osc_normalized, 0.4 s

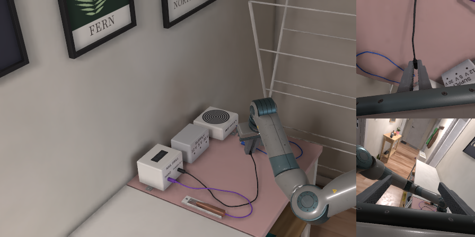R 352 126 1300, -8 95 -29, 93 18 31, 128. L 711 300 875, 37 -23 -90, 53 85 -1, 11. Camera -134 1446 1890, 62 -59 -52, -71 -70 -6

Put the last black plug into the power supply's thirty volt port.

[0.000, 0.000, 0.000, 0.000, 0.000, 0.000, -1.00, 0.384, 0.017, -0.035, -0.006, 0.000, 0.453, 1.00]
